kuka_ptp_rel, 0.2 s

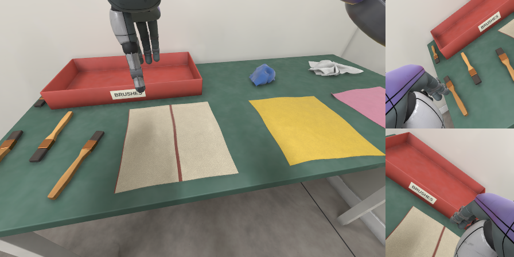R joints 148 19 -80 102 77 -98 80, 517 25 233, 0 0 -100, 100 0 0, 96, tips 15 -12 123, 21 106 124, 4 106 125, -13 107 122. L joints -15 74 98 128 96 -98 23, 344 402 209, 0 0 -100, -100 0 0, 96, tips 15 12 123, 21 -106 124, 4 -106 125, -13 -107 122. Torso joints 269. Base. Head -10 42. Camera 209 -15 357, 73 -13 -67, -17 -98 0

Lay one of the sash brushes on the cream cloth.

R: PTP_REL {A1 -0.03, A2 0.17, A3 0.03, A4 0.12, A5 0.01, A6 0.03, A7 -0.03}
L: PTP_REL {A1 0.02, A2 0.11, A3 0.05, A4 0.11, A5 0.02, A6 -0.06, A7 0.19}
SET_base({forward 0.0, left 6.2, turn_left -0.01})
